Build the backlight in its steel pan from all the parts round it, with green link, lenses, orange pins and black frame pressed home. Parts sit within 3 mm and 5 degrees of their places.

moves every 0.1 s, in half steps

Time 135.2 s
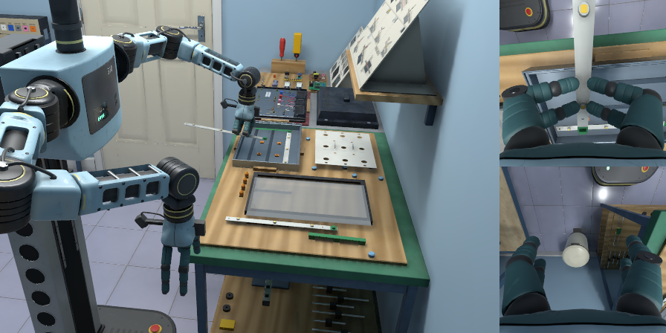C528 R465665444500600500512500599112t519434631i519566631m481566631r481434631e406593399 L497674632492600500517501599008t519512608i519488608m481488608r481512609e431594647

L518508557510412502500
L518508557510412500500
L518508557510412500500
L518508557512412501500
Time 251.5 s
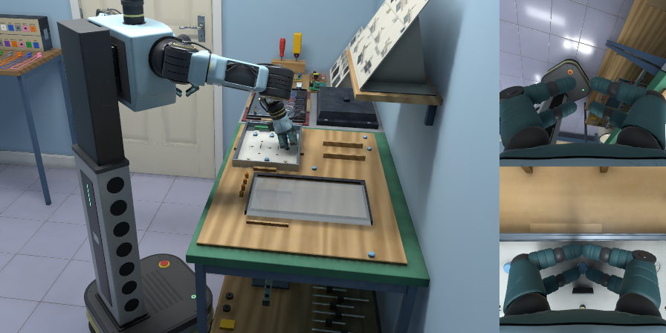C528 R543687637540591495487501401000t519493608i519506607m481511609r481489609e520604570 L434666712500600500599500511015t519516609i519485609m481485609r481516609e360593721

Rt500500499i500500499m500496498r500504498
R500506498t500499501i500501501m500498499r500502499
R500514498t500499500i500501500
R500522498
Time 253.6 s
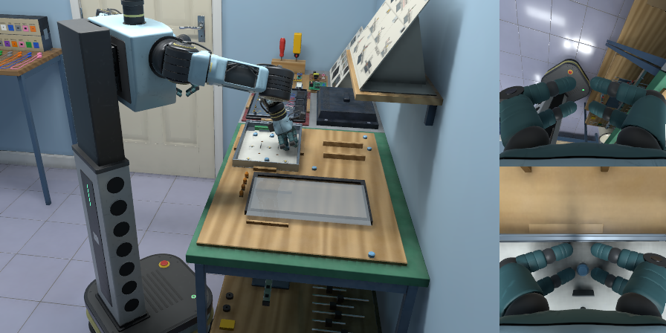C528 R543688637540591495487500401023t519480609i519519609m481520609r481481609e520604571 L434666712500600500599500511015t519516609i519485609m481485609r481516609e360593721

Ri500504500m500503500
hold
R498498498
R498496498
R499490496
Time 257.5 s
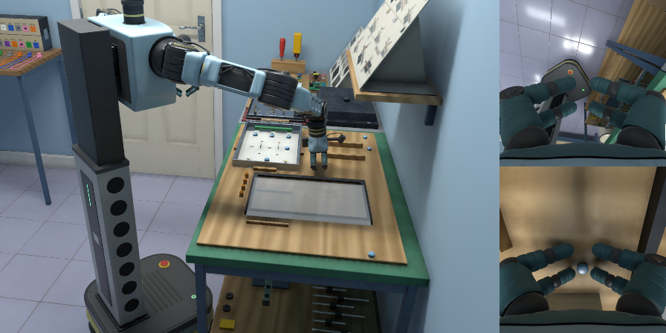C528 R564690602514599498486500401018t519483609i519517609m481517609r481483609e519601545 L434666712500600500599500511015t519516609i519485609m481485609r481516609e360593721

Rt500505500i500495500m500495500r500505500
Rt500505500i500495500m500495500r500505500
Rt500505500i500495500m500495500r500503500
Rt500505500i500495500m500501500r500499500
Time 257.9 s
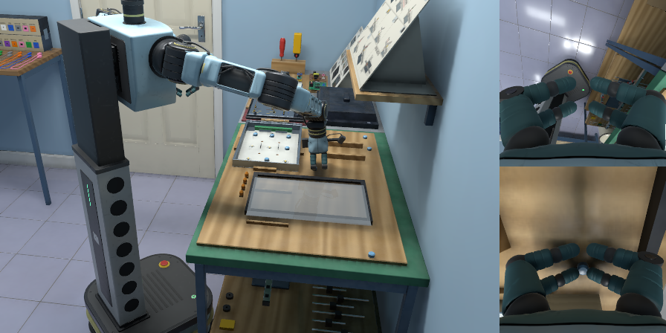C528 R563691602514599498486500401005t519490609i519511609m481512609r481488610e519601545 L434666712500600500599500511015t519516609i519485609m481485609r481516609e360593721

R500500500t500505500i500495500r500499499
Rt500504500i500495500m500501499
Rt500500499i500500499m500499500r500501500
Rt500500498i500498498m500496498r500504498
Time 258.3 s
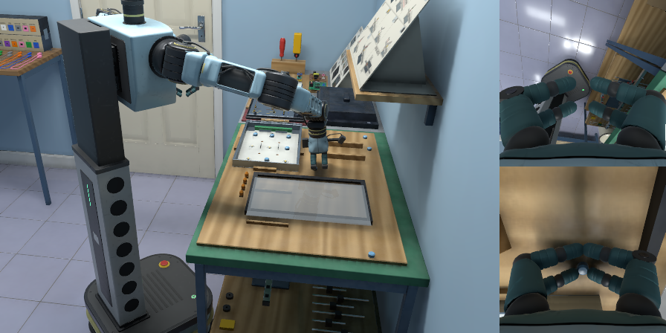C528 R564691602514599498486500401000t519493609i519508609m481513609r481487609e519601546 L434666712500600500599500511015t519516609i519485609m481485609r481516609e360593721

Rt500500499i500499498r500503499
Rt500501499i500498498m500496498r500504498
R498496500t500502499i500497498m500496498
R498492500t500501499i500499499m500498499r500502499
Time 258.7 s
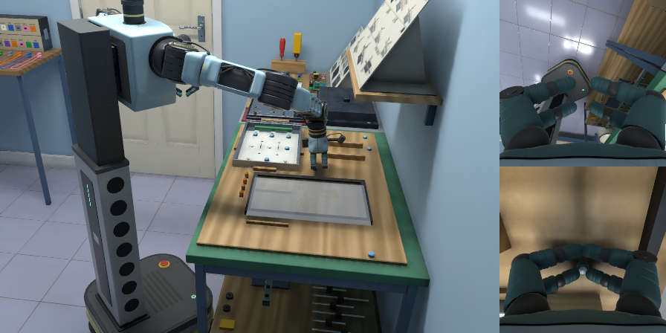C528 R564691602514599498486500401000t519494608i519507608m481511608r481488608e519601546 L434666712500600500599500511015t519516609i519485609m481485609r481516609e360593721

R498486498t500501500
R498480498
R490456500500498500500
R476434505500492500500
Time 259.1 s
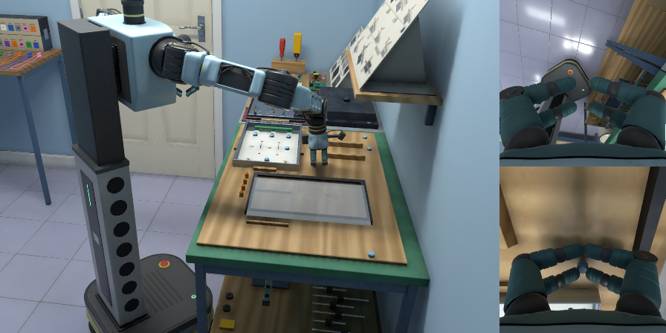C528 R563686602514599498487500401000t519494608i519507608m481511608r481488608e519600544 L434666712500600500599500511015t519516609i519485609m481485609r481516609e360593721

R436430519500476502500
R393446531500458502500
R357468542500444502500
R342486547500438502500
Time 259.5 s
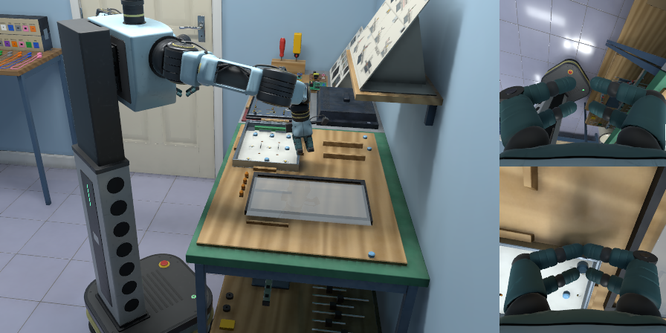C528 R546677607514599502511500401000t519494608i519507608m481511608r481488608e518596538 L434666712500600500599500511015t519516609i519485609m481485609r481516609e360593721

R335496549500436502500
R333500549500436502500e506506518
R336506547500438502500e511506531
R347514544502442502500e513512544
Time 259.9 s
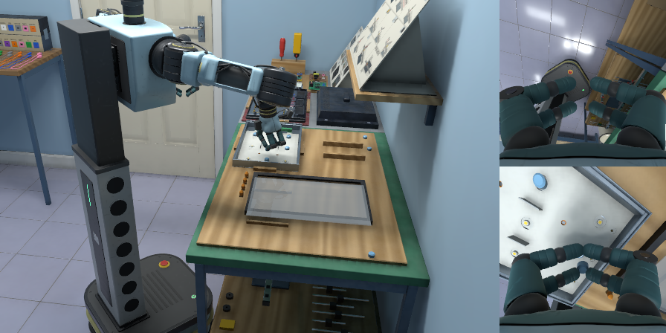C528 R519678616513599506545500411000t519494608i519507608m481511608r481488608e518597540 L434666712500600500599500511015t519516609i519485609m481485609r481516609e360593721

R382534533502454502500
R420550521502470502500
R459544509500484502500
hold
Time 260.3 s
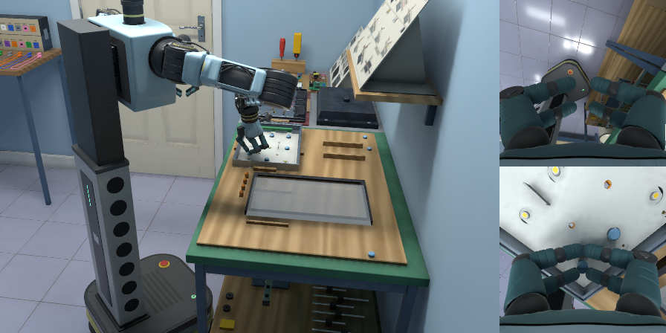C528 R506684620511599508560500420000t519494608i519507608m481511608r481488608e520600547 L434666712500600500599500511015t519516609i519485609m481485609r481516609e360593721

R494508499
hold
hold
hold
R498504498
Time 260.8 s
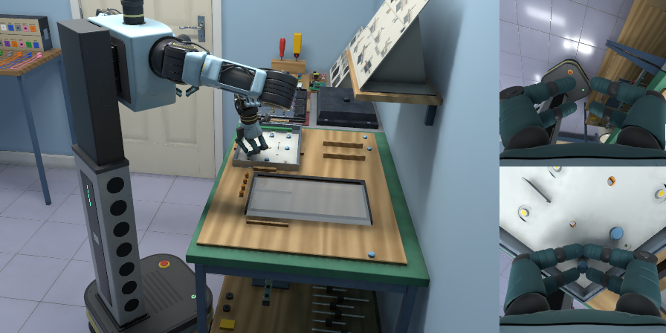C528 R506685619511599508560500420000t519494608i519507608m481511608r481488608e520601547 L434666712500600500599500511015t519516609i519485609m481485609r481516609e360593721

R498508498
R498510498
R498510498
R498510500
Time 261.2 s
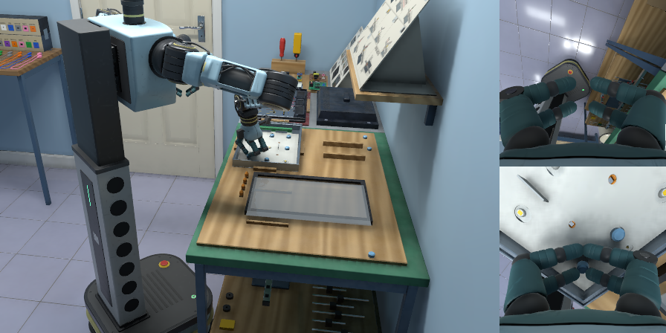C528 R506687619511599508560500420000t519494608i519507608m481511608r481488608e519602547 L434666712500600500599500511015t519516609i519485609m481485609r481516609e360593721

R498510500
hold
R498506498
hold
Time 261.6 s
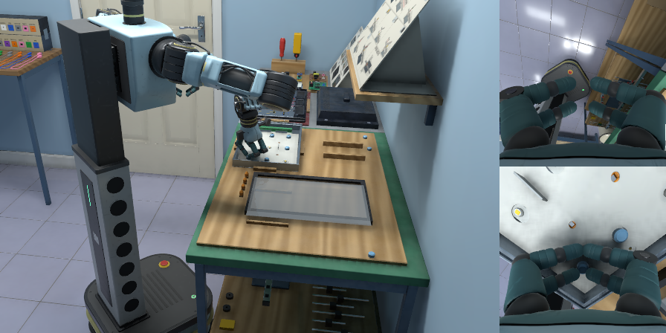C528 R505688619511599508560500420000t519494608i519507608m481511608r481488608e519602548 L434666712500600500599500511015t519516609i519485609m481485609r481516609e360593721

hold
hold
hold
hold
R500508498
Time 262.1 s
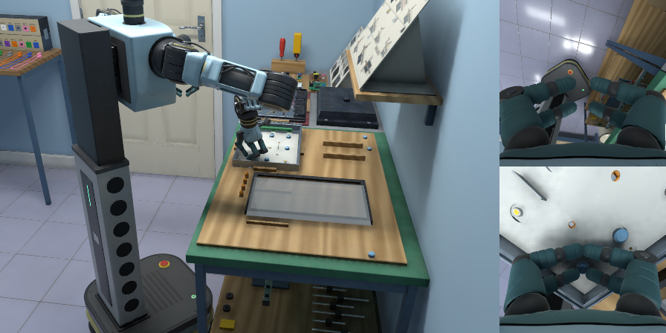C528 R505688619511599508560500420000t519494608i519507608m481511608r481488608e519602548 L434666712500600500599500511015t519516609i519485609m481485609r481516609e360593721

R500518498
R498524498
R498528498
hold
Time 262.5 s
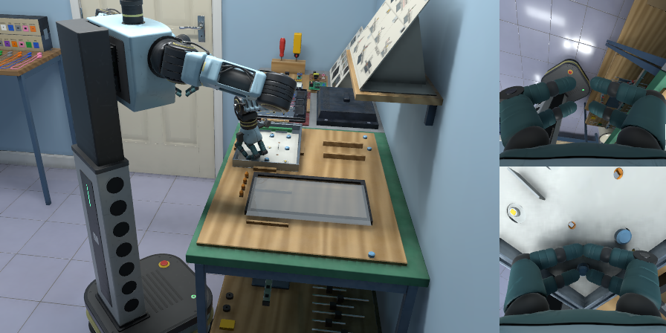C528 R505690620511599508560500420000t519494608i519507608m481512606r481488606e519603549 L434666712500600500599500511015t519516609i519485609m481485609r481516609e360593721

hold
R501506496502500498500
R501494496
R501492496
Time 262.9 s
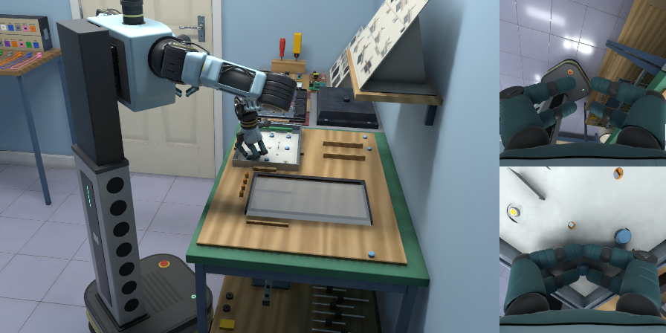C528 R505689619510599509560500420000t519494608i519507608m481511607r481488607e519603548 L434666712500600500599500511015t519516609i519485609m481485609r481516609e360593721

hold
hold
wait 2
Rt500499500i500501500m500499500r500501500
Rt500493501i500506501m500504501r500497501
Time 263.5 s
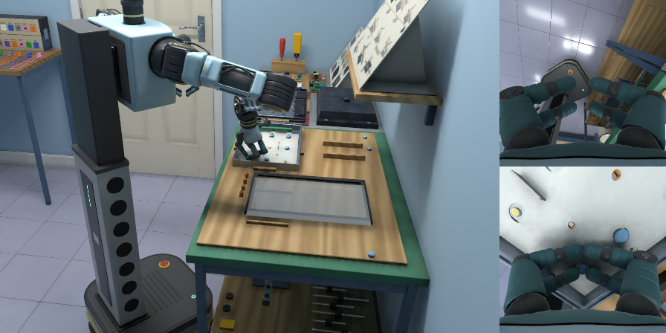C528 R505689619511599509560501420000t519493608i519508608m481511608r481488608e519603548 L434666712500600500599500511015t519516609i519485609m481485609r481516609e360593721

Rt500486501i500513501m500510501r500492501
Rt500485501i500514501m500511501r500490501
Rt500490500r500490500
R498498500r500495500
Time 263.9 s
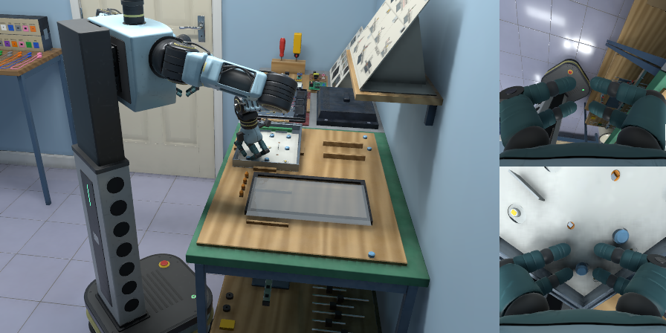C528 R506689619511599509560501420027t519478609i519521609m481521609r481478609e519603548 L434666712500600500599500511015t519516609i519485609m481485609r481516609e360593721

hold
hold
R498498498
R498494498
R502476492500502500500
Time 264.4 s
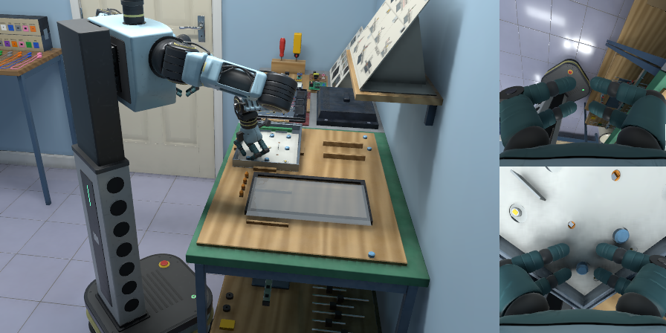C528 R505689619511599509560501420028t519478609i519523609m481522609r481477609e519603547 L434666712500600500599500511015t519516609i519485609m481485609r481516609e360593721

R507452485498504500500
R524440458498514500500
R545448420496526499500
R564468385494538499500
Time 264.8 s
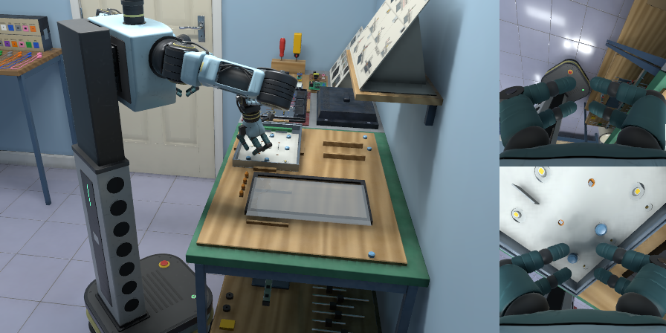C528 R509681614512599508555500416029t519478609i519523609m481522609r481477609e518599540 L434666712500600500599500511015t519516609i519485609m481485609r481516609e360593721

R573486365492544498500
R579494358492546498500
R579498356493548496500
R579498356493548494500
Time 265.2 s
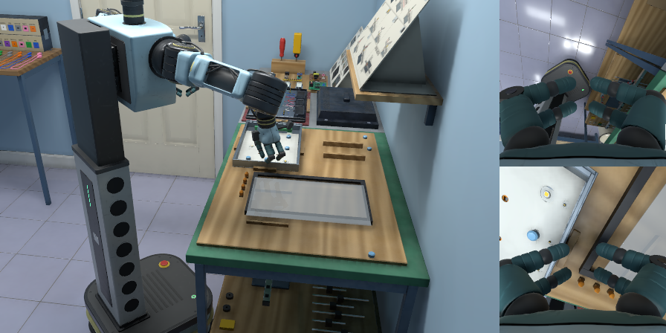C528 R522679591514599501532496405029t519478609i519523609m481522609r481477609e508594520 L434666712500600500599500511015t519516609i519485609m481485609r481516609e360593721

R579498358493548494500
R579498356493546492500
R579498356493546492500
R581498356494546490500e447488462
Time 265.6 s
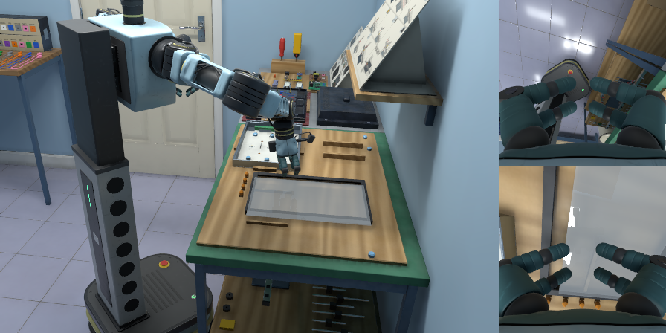C528 R536678567516598494505493400029t519478609i519523609m481522609r481477609e497591508 L434666712500600500599500511015t519516609i519485609m481485609r481516609e360593721

R579500356494548490500e456492470
R579500358494548488500e464496478
R579498358494546488500e474498486
R579498358494546488500e484500490
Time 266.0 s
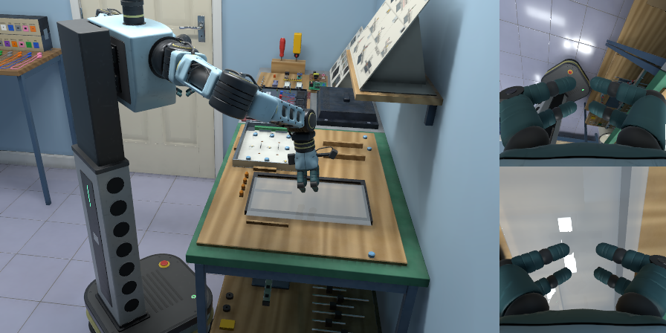C528 R550678543519597486477491403029t519478609i519523609m481522609r481477609e490589504 L434665712500600500599500511015t519516609i519485609m481485609r481516609e360593721

R579496358495546487500e495502497
R579498358495546487500e503504503
R579496358495546485500
R581498358496544483500
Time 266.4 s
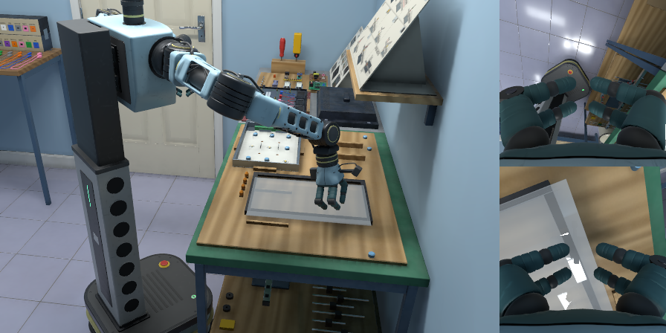C528 R563678519520596479451491413029t519478609i519523609m481522609r481477609e490590503 L434666712500600500599500511015t519516609i519485609m481485609r481516609e360593721

R581496358496544483500
R580498360496544483500
R578500362496544481500
R568514380496538483500
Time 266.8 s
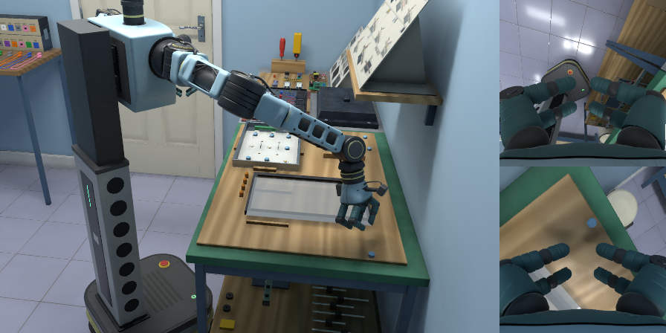C528 R577678495522594473430496429029t519478609i519523609m481522609r481477609e497591508 L434665712500600500599500511015t519516609i519485609m481485609r481516609e360593721

R554532405497530485500
R535536442496518489500
R521526472
hold
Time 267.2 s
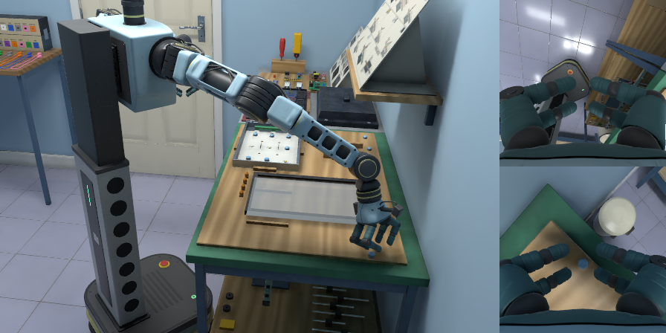C528 R584683482524592469421500439029t519478609i519523609m481522609r481477609e506597518 L435666712500600500599500511015t519516609i519485609m481485609r481516609e360593721

hold
hold
hold
hold
hold
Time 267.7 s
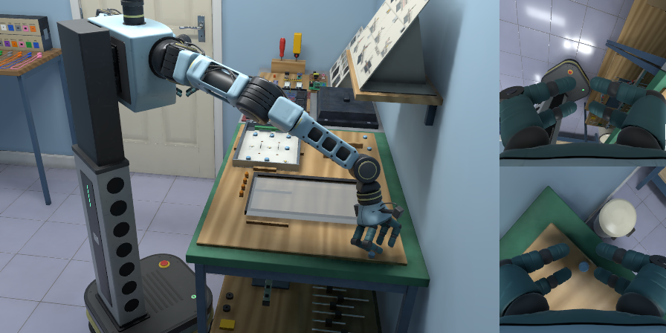C528 R585684482525591468421500439029t519478609i519523609m481522609r481477609e506598518 L434666712500600500599500511015t519516609i519485609m481485609r481516609e360593721

hold
R498496502
hold
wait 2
R496508501t500505500i500495500m500495500r500505500
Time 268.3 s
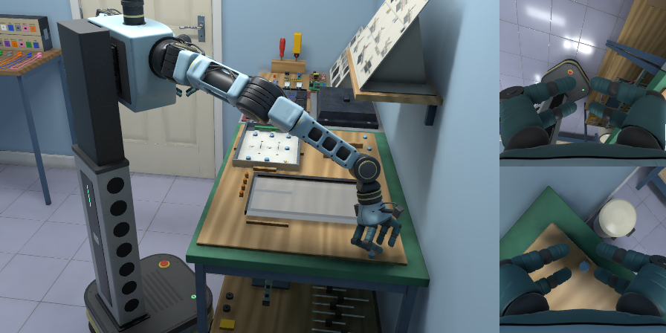C528 R585684482525591468421500439028t519478609i519523609m481522609r481477609e506598518 L434666712500600500599500511015t519516609i519485609m481485609r481516609e360593721

R494516501
R492524500t500501499i500498499m500498499r500502499
R494524501t500504497i500493496m500493496r500507496
R494518501t500501500i500499500m500499500r500501500
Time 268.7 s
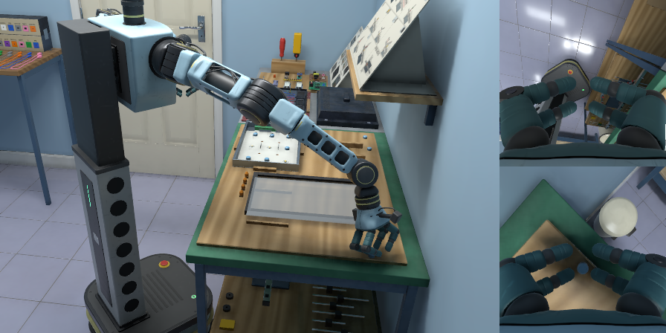C528 R584688482525592468421500439018t519482608i519517608m481517607r481483607e507599520 L434666712500600500599500511015t519516609i519485609m481485609r481516609e360593721

Rr500501501
hold
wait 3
R498500502t500505500i500495500m500495500r500505500
R498502502
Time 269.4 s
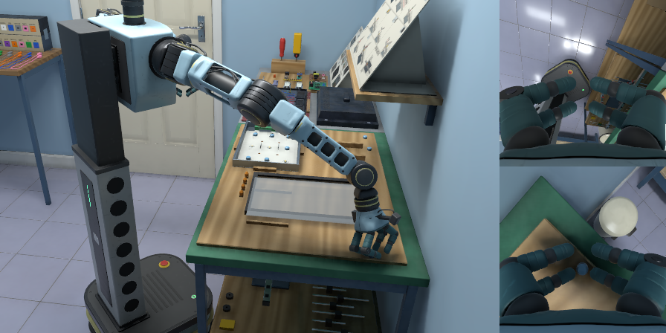C528 R584689482525591468421500439017t519483609i519517609m481517609r481483609e507600520 L434666712500600500599500511015t519516609i519485609m481485609r481516609e360593721

Rt500505500i500495500r500505500
Rt500505500i500495500m500495500r500505500
Rt500505500i500495500m500495500r500505500
Rt500505500i500495500m500500501r500501500
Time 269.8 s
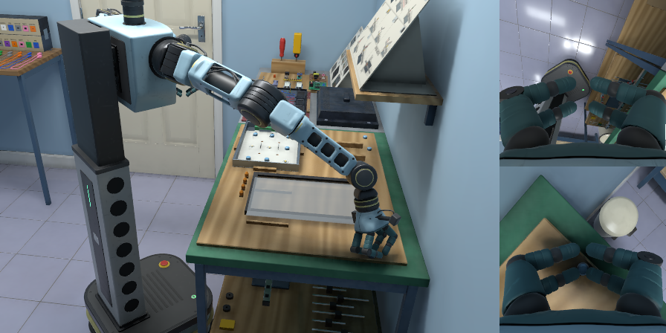C528 R584689482525591468421500439004t519490609i519511609m481511609r481488609e507600520 L434666712500600500599500511015t519516609i519485609m481485609r481516609e360593721

R498500500t500505500i500495500m500501500r500499500
Rt500504500i500495500
Rt500500499i500499498m500497498r500503498
Rt500500498i500499498m500496498r500504498
hold
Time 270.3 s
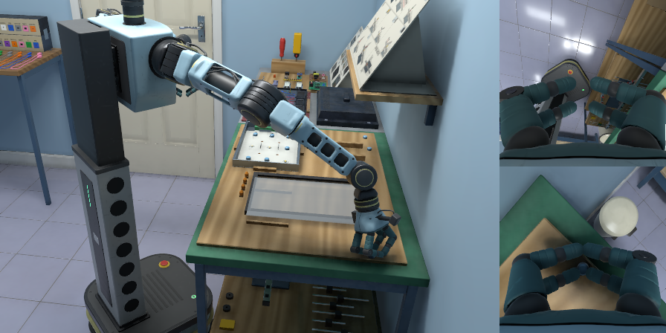C528 R584689482525592468421500439000t519493608i519507608m481511609r481489609e507601521 L434666712500600500599500511015t519516609i519485609m481485609r481516609e360593721

Rt500501499i500498498m500495498r500504498
R498496500i500499499m500497499r500503499
R498492500
R498486500
R498478502m500497498
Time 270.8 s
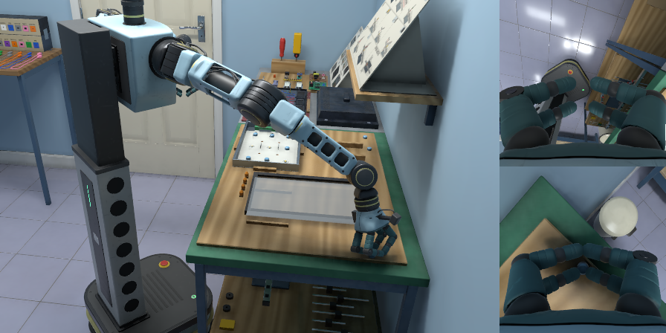C528 R584689482524592468421500439000t519494608i519507608m481511609r481489609e507600520 L434666712500600500599500511015t519516609i519485609m481485609r481516609e360593721

R497456505
R490438518500502500500
R476434554500504500500
R461444592500506500500
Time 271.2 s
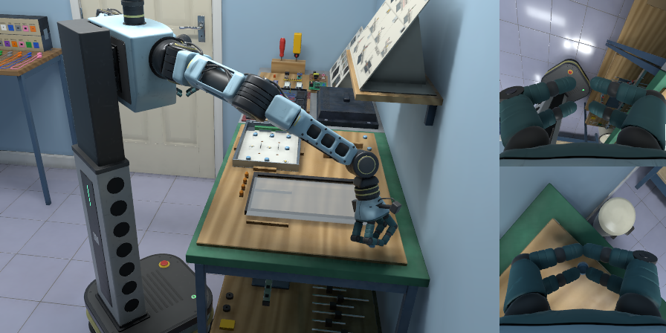C528 R583681485524592468420500440000t519494608i519507608m481511609r481489609e503594514 L434666712500600500599500511015t519516609i519485609m481485609r481516609e360593721

R452464624500508498500
R448480640500508498500
R447492648500510500500
R444498649
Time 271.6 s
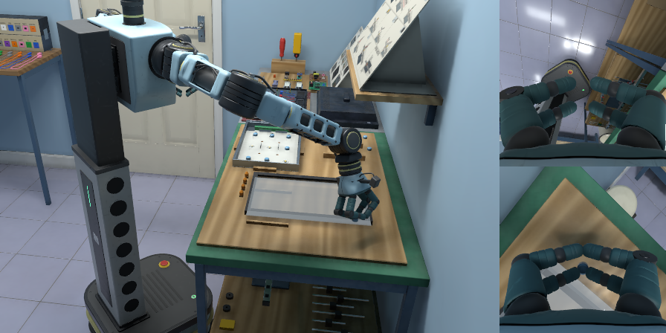C528 R575676507524591466418500443000t519494608i519507608m481511609r481489609e496591508 L434666712500600500599500511015t519516609i519485609m481485609r481516609e360593721

R442500649502510502500
R440500649502510502500
R440500649502510502500
R440500649502508502500
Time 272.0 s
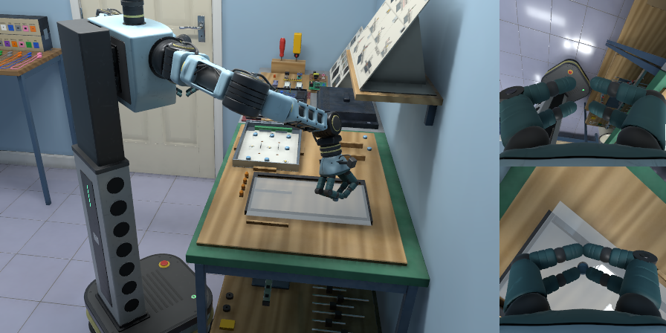C528 R565676531522591465415500448000t519494608i519507608m481511609r481489609e498591510 L434666712500600500599500511015t519516609i519485609m481485609r481516609e360593721

R440500649502508502500e549506546
R440502651502508502500e557504558
R440502651502510500500e562504571
R440500649500510500500e563508584
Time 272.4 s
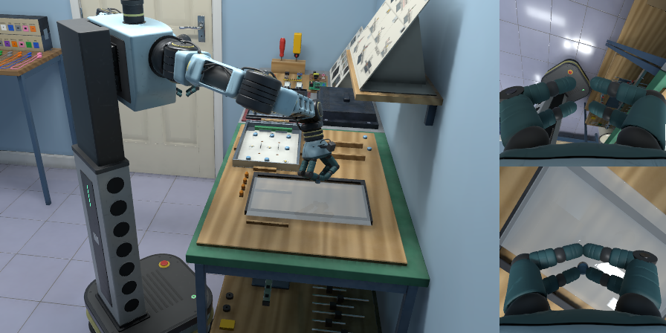C528 R556676557520591465412501452000t519494608i519507608m481511609r481489609e507592518 L434666712500600500599500511015t519516609i519485609m481485609r481516609e360592721

R441498647500510502500e562506592
R441498647502508502500
R443500647502508502500
R443500647502508500500
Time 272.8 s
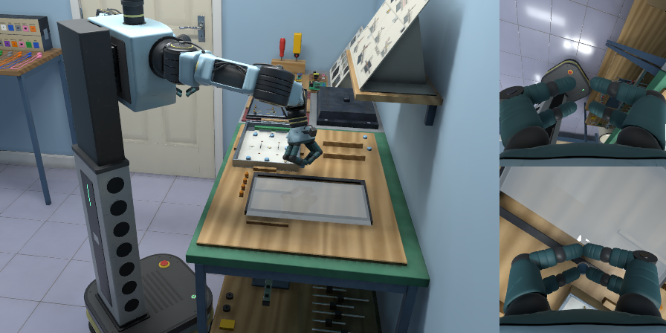C528 R546676581518591464410500457000t519494608i519507608m481511609r481489609e517593535 L434666712500600500599500511015t519516609i519485609m481485609r481516609e360593721

R444506641502508500500
R449516630502508500500
R460534598
R474550562
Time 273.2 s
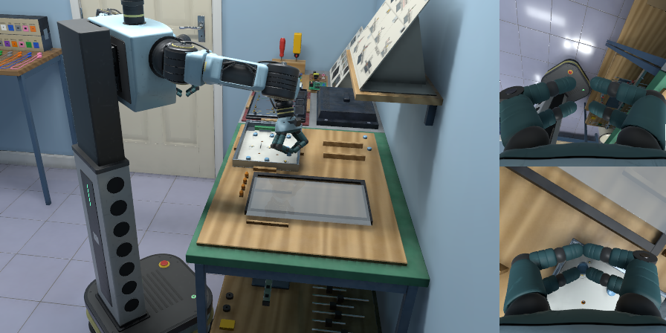C528 R537678604516591463408500461000t519494608i519507608m481511609r481489609e521597554 L434666712500600500599500511015t519516609i519485609m481485609r481516609e360593721

R488542528502502500500
hold
hold
R498500498
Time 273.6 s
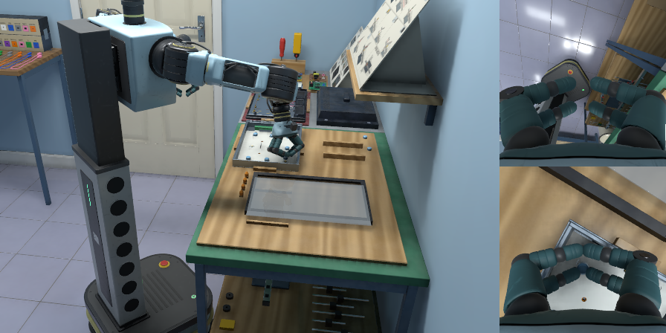C528 R536684607515592463408500462000t519494608i519507608m481511609r481489609e521600559 L434666712500600500599500511015t519516609i519485609m481485609r481516609e360593721

hold
hold
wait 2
R499498496
hold
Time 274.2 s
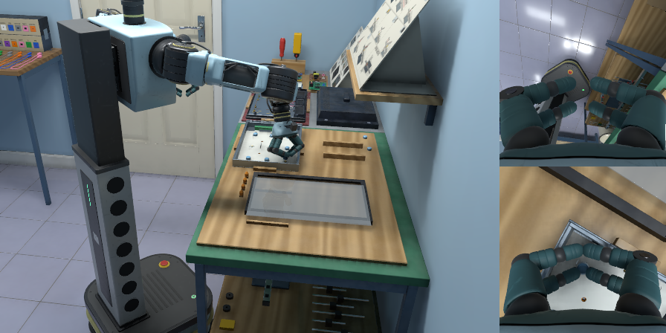C528 R536684607515592463408500462000t519494608i519507608m481511609r481489609e521600558 L434666712500600500599500511015t519516609i519485609m481485609r481516609e360593721

R501500496
Re501494504
hold
hold
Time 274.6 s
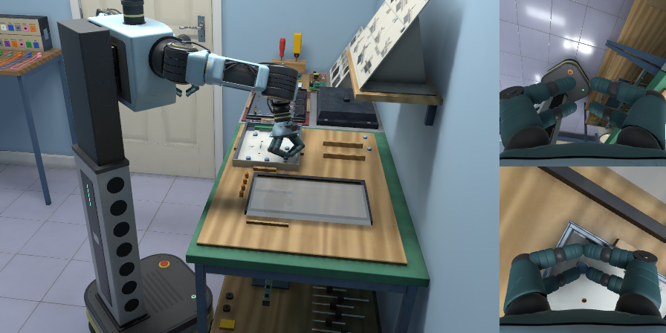C528 R536684607515592463408500462000t519494608i519507608m481511609r481489609e521600559 L434666712500600500599500511015t519516609i519485609m481485609r481516609e360593721

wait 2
R498502502
R497506503
R497508503
R498510502
